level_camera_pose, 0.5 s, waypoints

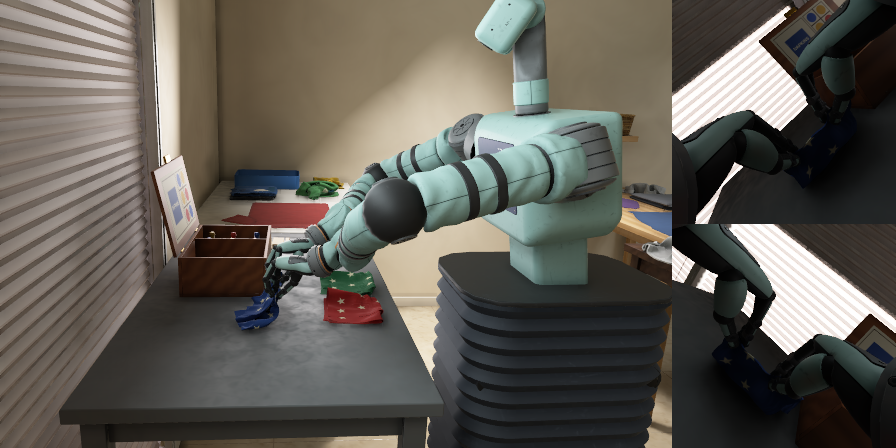R -119 402 1115, -35 90 -25, -87 -41 -26, 0, tips 13 30 105, 18 41 105, 4 43 104. L -113 402 1041, -39 90 19, 90 42 -11, 0, tips 14 -30 105, 19 -42 105, 4 -43 105. Base. Camera 478, 1 24 97, 100 -3 0
R470601529465590475413459474000t500500500i500500500m500500500 L472600510461590519590542489000t500500500i500500500m500500500 B500500500

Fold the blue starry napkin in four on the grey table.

R478608529463589475414457474000t502522491i498485493m500495498 L480608511460590519590543489000t502478491i496515493m500505497
